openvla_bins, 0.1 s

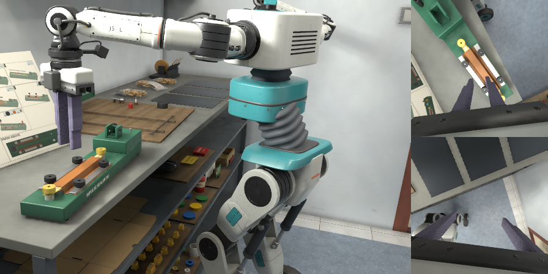R 223 -349 1896, -5 95 31, 72 -17 67, 128. L -303 9 935, -5 95 30, 78 23 -58, 34. Base. Camera 428, 5 -95 -30

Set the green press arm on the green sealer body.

128 128 128 128 128 128 255 137 120 141 129 119 125 67 128 128 128
